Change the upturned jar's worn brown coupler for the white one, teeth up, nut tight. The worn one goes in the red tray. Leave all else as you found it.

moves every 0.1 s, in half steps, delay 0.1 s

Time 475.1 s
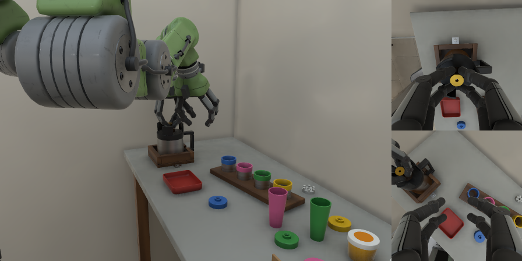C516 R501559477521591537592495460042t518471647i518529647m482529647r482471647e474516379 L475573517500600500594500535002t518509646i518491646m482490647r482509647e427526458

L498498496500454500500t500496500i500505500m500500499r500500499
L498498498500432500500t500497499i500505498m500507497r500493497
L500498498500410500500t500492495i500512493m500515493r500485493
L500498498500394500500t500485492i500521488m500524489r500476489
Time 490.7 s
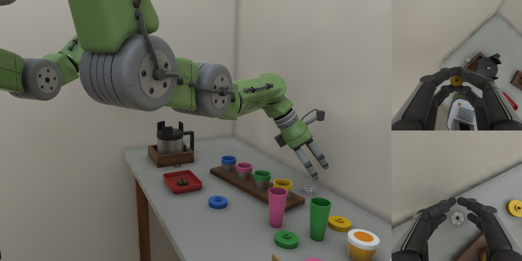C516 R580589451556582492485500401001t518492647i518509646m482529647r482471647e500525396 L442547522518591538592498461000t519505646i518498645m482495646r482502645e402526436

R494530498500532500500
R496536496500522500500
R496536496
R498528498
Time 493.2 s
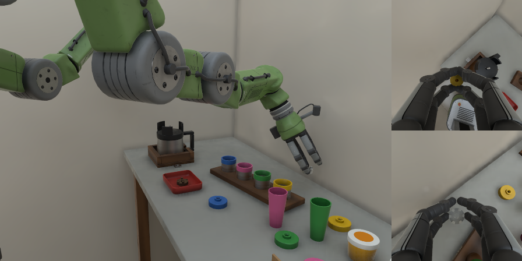C516 R574579454550585487478498403001t518492646i518509646m482523651r482476651e499518398 L442547522518591538592498461000t519505646i518498645m482495647r482502645e402526436

R430416548499460514500
R413448558499458512500
R403476565500456510500e466484508
R397492569500456510500
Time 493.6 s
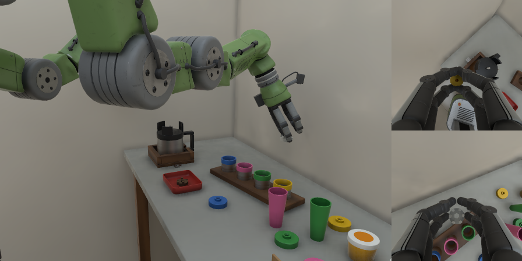C516 R558564465544590499507496400001t518492646i518509646m482523651r482476651e492513398 L442547522518591538592498461000t519505646i518498645m482495647r482502645e402525435

R397496569500456508500
R397498567502456506500
R399498567504456506500
R399500567506454504500
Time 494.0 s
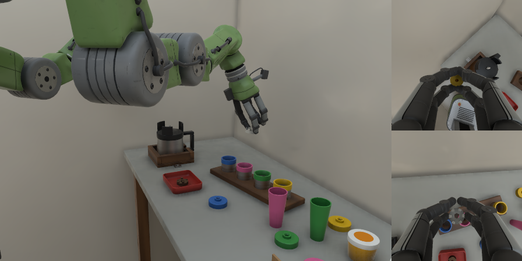C516 R536563481538592514539497408001t518492646i518509646m482523651r482476651e485513400 L442547522518591538592498461000t519505646i518498645m482495647r482502645e402525435

R399500569506452502500
R399500567508452500500
R399500567510450498500
R399502567510450496500
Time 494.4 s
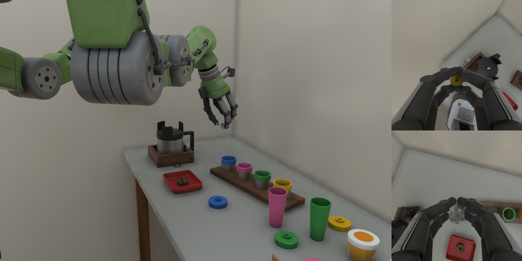C516 R515564496530591529569501427001t518492646i518509646m482522651r482476651e479514403 L442547522518591538592498461000t519505646i518498645m482495647r482502645e402525435

R399500567512450495500
R399500569512448495500
R403502567512450495500
R411500560512454495500
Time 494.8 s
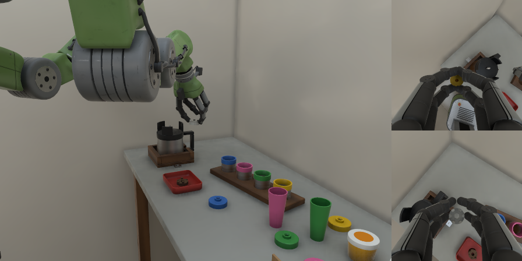C516 R492564512520587545591501458001t518492646i518509646m482522651r482476651e473514408 L442547522518591538592498461000t519505646i518498645m482495647r482502645e402525435

R422500552512458495500
R440500539510468496500
R461500526506478498500
R483498511504488500500
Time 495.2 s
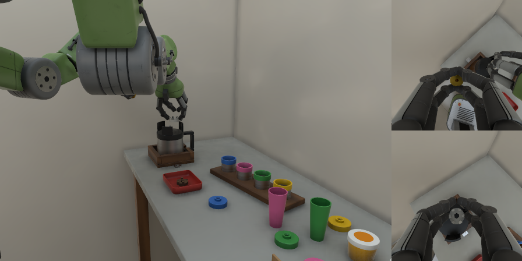C516 R477564523510584554599499484001t518492646i518509646m482522651r482476651e470514412 L442547522518591538592498461000t519505646i518498645m482495647r482502645e402525435

hold
hold
hold
hold
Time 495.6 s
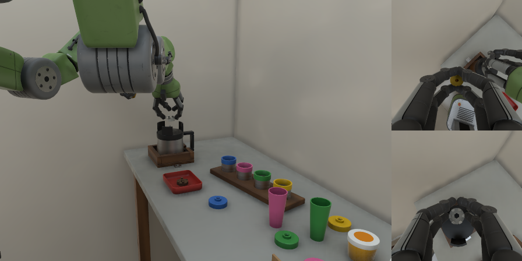C516 R475564524507583555599500487001t518492646i518509646m482522651r482476651e470514412 L442547522518591538592498461000t519505646i518498645m482495647r482502645e402525435

hold
hold
R499504482
R498512468500498500500
R499518470
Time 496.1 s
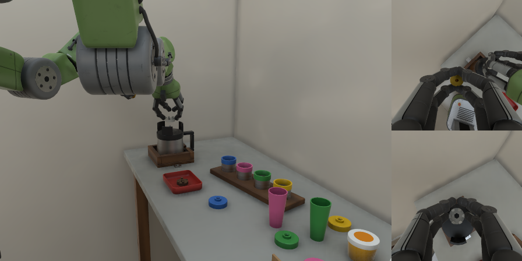C516 R475566522507583555599500488001t518492646i518509646m482522651r482476651e470516409 L442547522518591538592498461000t519505646i518498645m482495647r482502645e402525435

R499518484
R500520494
R500522498
R500518498
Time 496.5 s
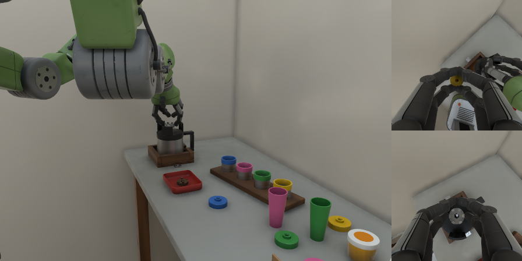C516 R475570520507583555599500488001t518492646i518509646m482522651r482476651e470518408 L442547522518591538592498461000t519505646i518498645m482495647r482502645e402525435

R500514498
R502510496
R500510494
R500506496
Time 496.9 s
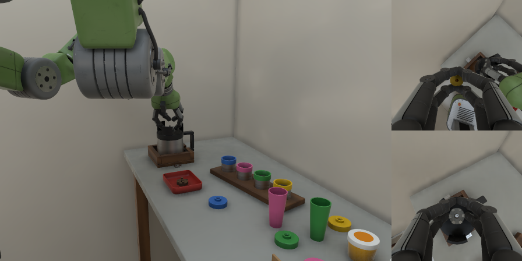C516 R475573520507583555599500488001t518492646i518509646m482523651r482477651e470519407 L442547522518591538592498461000t519505646i518498645m482495647r482502645e402525435

hold
hold
Rm500505500r500493500
Rm500508500r500490500
Rm500510500r500490500
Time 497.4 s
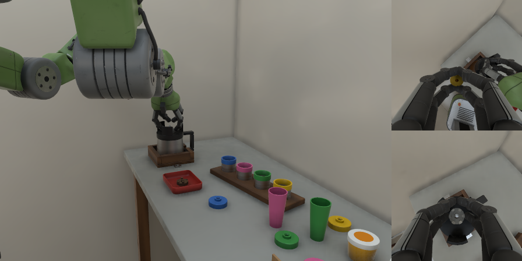C516 R475574520507583555599500488001t518492646i518509646m482526651r482473651e470519408 L442547522518591538592498461000t519505646i518498645m482495647r482502645e402525435

Rm500504500r500491500
Rm500499500
Rm500496500r500500501
Rm500494500r500504500
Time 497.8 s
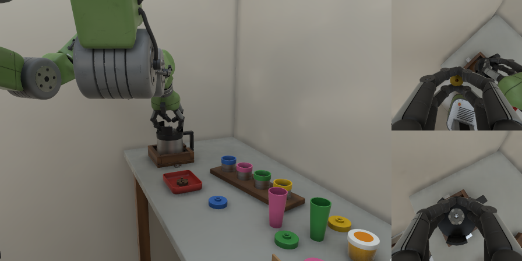C516 R475574520507583555599500488001t518492647i518509646m482529651r482465651e470519408 L442547522518591538592498461000t519505646i518498645m482495647r482502645e402525435

Rr500509500
Rm500498500r500511499
Rr500511499
Rm500501500r500510499
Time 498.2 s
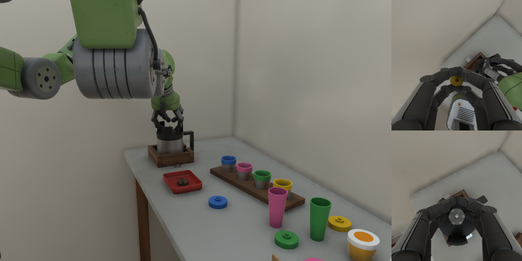C516 R475574520507583555599500488001t518492647i518509646m482525651r482475651e470519408 L442547522518591538592498461000t519505646i518498645m482495647r482502645e402525435

Rm500502500r500501500
Rm500506500r500495500
Rm500508500r500491500
Rm500508500r500491500
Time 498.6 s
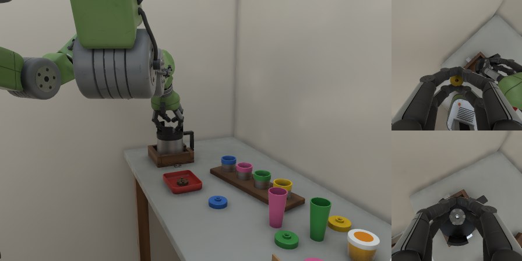C516 R475574520507583555599500488001t518492646i518509646m482529651r482473651e470519408 L442547522518591538592498461000t519505646i518498645m482495647r482502645e402525435

Rm500506500r500496500
Rm500499500r500501500
Rm500495500r500503500
Rm500491500
Rm500495500r500501500
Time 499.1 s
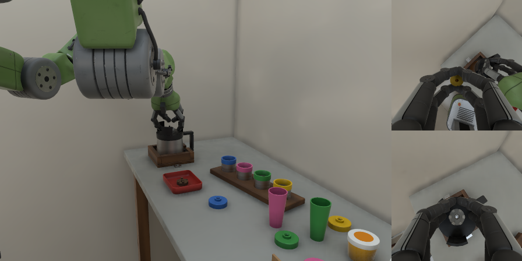C516 R475574520507583555599500488001t518492647i518509646m482530651r482471651e470519408 L442547522518591538592498461000t519505646i518498645m482495647r482502645e402525435

Rm500498500
Rm500501500
Rm500502500
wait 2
R500474496
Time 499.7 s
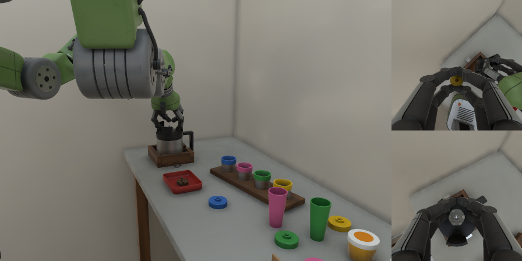C516 R475574520507583555599500488001t518492646i518509646m482528651r482471651e470519408 L442547522518591538592498461000t519505646i518498645m482495647r482502645e402525435

R504448494
R513432475498504500500m500501498r500499498
R526436451496510500500m500504498r500497498 L504498496
R544458422492516500500m500505498r500496498 L518504491494494502500
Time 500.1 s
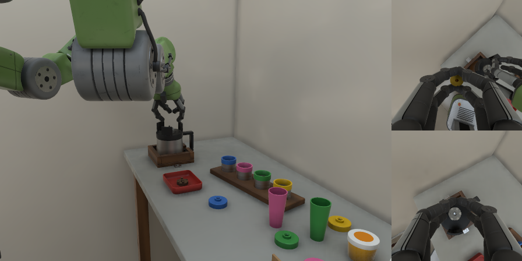C516 R478562515509584554599500485001t518492646i518509646m482529649r482471649e470517404 L443547522518591538592498461000t519505646i518498645m482495647r482502645e402525435

R559484399488520501500m500503498r500498498 L537512486486488505500
R565496389486522501500m500500498 L561520485478482505500
R567498391486524501500 L577528482472476507500
R561500399488522501500r500500499 L587532480468472508500
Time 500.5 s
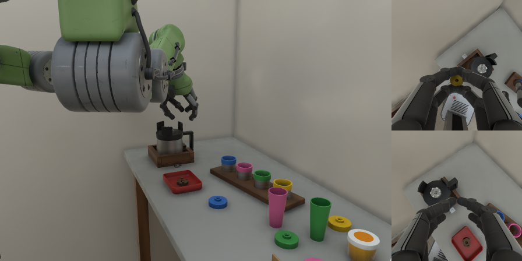C516 R491559493516588546595499470001t518492647i518509646m482531647r482469647e473520389 L454552519510596526596497473000t519505646i518498645m482495647r482502645e409519442

R552500411488518501500 L591534479468472508500
R537500434490514500500 L579530480472474505500
R524500455494510500500e503500488 L563524483476478505500e552454541
R513500471496506498500e502508490 L543524486482486503500
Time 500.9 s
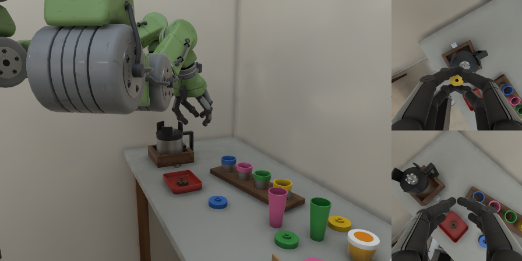C516 R499560479519590539592498460001t518492647i518509646m482531647r482469647e474521380 L471559515501600505600499493000t519505646i518498645m482495647r482502645e422509452

L526526491490492500500
L510524494496496500500
Lt500486492i500518490m500522487r500481489e504484506
Lt500489495i500513494m500518491r500486493
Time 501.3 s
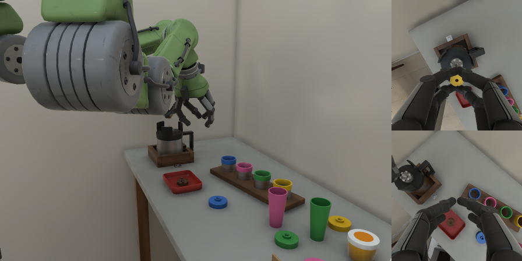C516 R500560477520590538591496459001t518492647i518509646m482531647r482469647e474522380 L474564514500600500600500497000t519505646i518498645m482495647r482502645e425507454

hold
hold
Li500514493m500518490r500485493
hold
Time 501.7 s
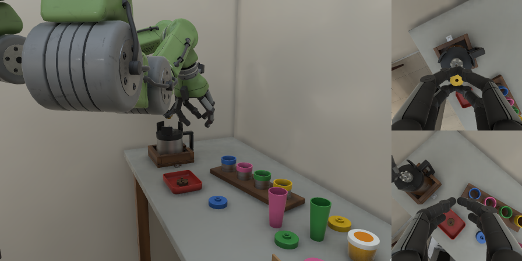C516 R500560477520590538591496459001t518492647i518509646m482531647r482469647e474522380 L475563514500600501600500496000t519504646i518498645m482495647r482502645e425507454

hold
L498516508498500500500
L499534518
L499538514t499488494i500515492m500519490r500483491
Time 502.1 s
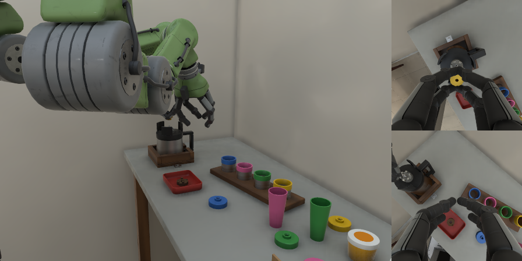C516 R500560477520590538591496459001t518492647i518509646m482531647r482469647e474522380 L474567516500600499600500496000t519504646i518498645m482495647r482502646e426508456

L500530506t499486493i500517490m500522488r500481489
L500516500t499488494i500515492m500519490r500483491
R500498496 Lt499489494i500514493r500484492
Lm500519490
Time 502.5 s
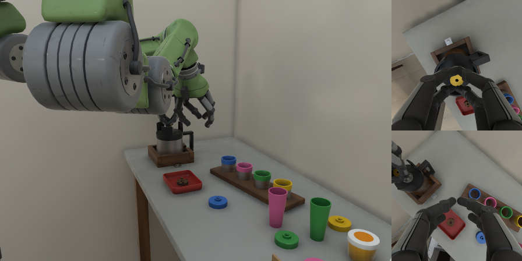C516 R500560477520590538591496459001t518492647i518509646m482531647r482469647e474522380 L474572517500600499600500496000t519505646i518498645m482495647r482502645e426510457

hold
hold
L500500498500502500500
L500502498
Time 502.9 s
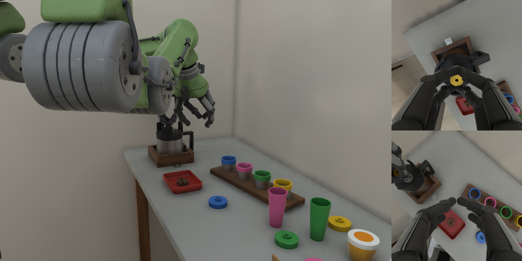C516 R500560477520590538591496459001t518492647i518509646m482531647r482469647e474522380 L475572517500600500600500496000t519504646i518498645m482495647r482501646e426510457

L498502498500504500500
L498500496502508498500
L500502496502516498500
L500502498500526500500
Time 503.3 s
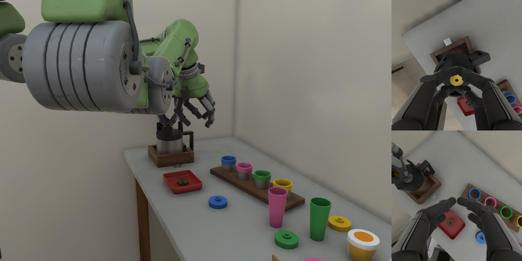C516 R500560477520590538591496459001t518492647i518509646m482531647r482469647e474522380 L474573517501600500599499489000t519504646i518498645m482495647r482501646e425511456

L500502498500546500500
L500502498500568500500
L500502496500592500500t499488494i500516492m500520489r500484491
L498498496502608500500t499490495i500514493m500518490r500485492
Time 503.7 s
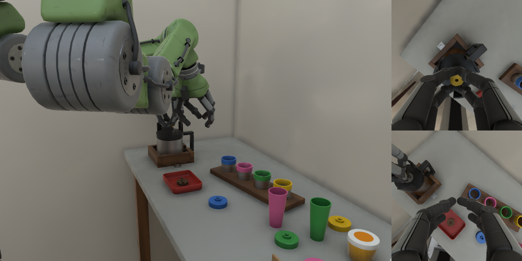C516 R500560477520590538591496459001t518492647i518509646m482531647r482469647e474522380 L475573517500600500583499444000t519504646i518498645m482495647r482501646e426513457

L498498496502614500500t499488494i500516491m500520489r500483490
L500498498500616500500t499487493i500518490m500522488r500482489
Re500498502 L500498498500618500500t499486492i500520488m500524486r500480488e504520506
L500498498500618500500t499485492r500479488
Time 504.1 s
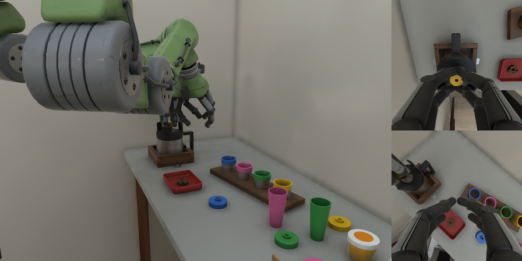C516 R500560477520590538591496459001t518492647i518509646m482531647r482469647e474522380 L474573517500600500512500401000t519504646i518498645m482495647r482502645e426517457

L500498498500616500500i500521487m500525485r500479487
L500498498500616500500
L500498496500616500500i500520488r500479488
L500498496500616500500
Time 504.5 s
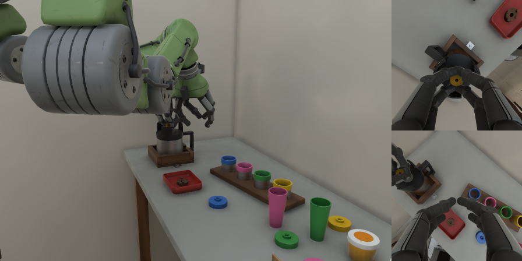C516 R500560477520590538591496459001t518492647i518509646m482531647r482469647e474522380 L474573517500600500433500426000t519504646i518498645m482495647r482501645e426520457

L500498496500616500500m500525486
L500498496500618500500
L500498496500618500500
L500498498500618500500m500524486r500480488
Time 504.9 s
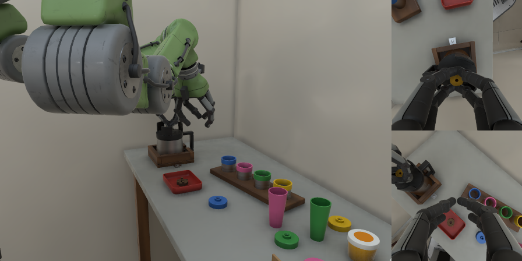C516 R500560477520590538591496459001t518492647i518509646m482531647r482469647e474522380 L474573517500600500400500503000t519504646i518498645m482495647r482501645e426523457

L500498498500616500500t500486492i500519489
L500498496500616500500
L500498496500616500500t499485492i500520489
L500498496500618500500i500521488m500525485r500479488
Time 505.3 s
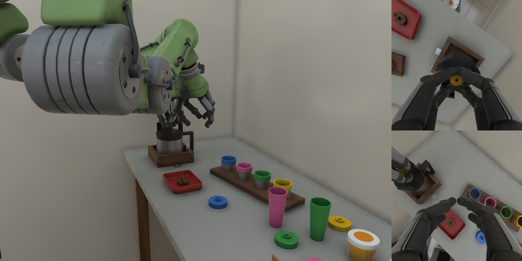C516 R500560477520590538591496459001t518492647i518509646m482531647r482469647e474522380 L474573517500600500437500578000t519504646i518498645m482495647r482502645e427525458

L500498498500618500500t499484491m500525485r500478487
L500498498500616500500
L500498496502616500500i500520488
L500498496502616500500
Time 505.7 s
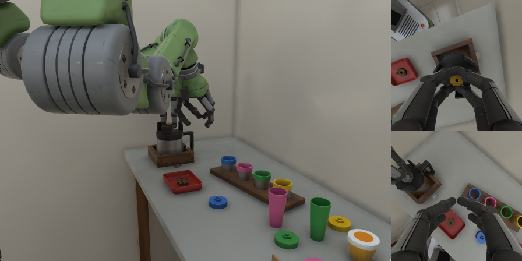C516 R500560477520590538591496459001t518492647i518509646m482531647r482469647e474522380 L474573517500600500519500598000t519504646i518498645m482495647r482502645e427528458

L500498498500618500500i500521488
L500498498500618500500
L500498496500618500500
L500498496500610500500
